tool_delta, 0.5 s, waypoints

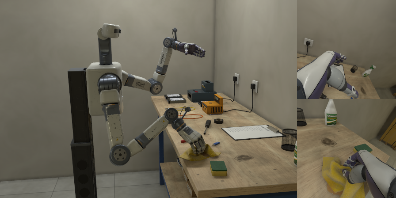R 241 600 1466, 36 91 21, 60 -5 -80, 0, tips 17 45 121, 22 61 126, 4 59 125, -12 57 120, -27 55 109. L 289 162 1975, 24 39 -89, -97 3 -24, 96, tips 15 12 123, 21 -106 124, 4 -106 125, -13 -107 122, -28 -104 102. Base. Camera 1543, -1 22 97, 100 3 0

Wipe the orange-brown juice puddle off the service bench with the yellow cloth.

R471452508t502520490i499481493m500493497r500500500l500500500 L500501500 B500500500
